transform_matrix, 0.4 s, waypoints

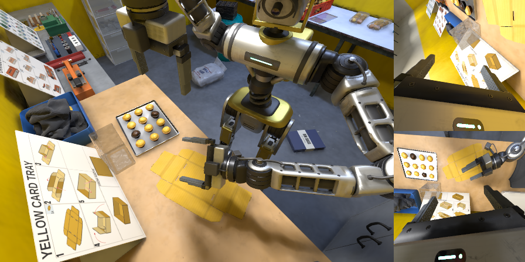R 456 -81 454, 0 0 -100, 0 100 0, 110. L 477 -33 195, 28 -94 -21, 63 35 -69, 110. Base. Camera 669 180 689, -47 -40 -79, -60 80 -4
right matrix: -1.000 0.000 0.001 0.456 0.000 1.000 -0.001 -0.081 -0.001 -0.001 -1.000 0.454; gripper: 0.110
left matrix: -0.720 0.633 0.282 0.477 -0.061 0.348 -0.936 -0.033 -0.691 -0.691 -0.212 0.195; gripper: 0.110
base: 0.000 0.000 0.000

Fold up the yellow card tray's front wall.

right matrix: -1.000 0.000 0.001 0.456 0.000 1.000 0.000 -0.081 -0.001 0.000 -1.000 0.454
left matrix: -0.469 0.878 0.095 0.464 0.444 0.327 -0.834 -0.043 -0.763 -0.349 -0.543 0.126
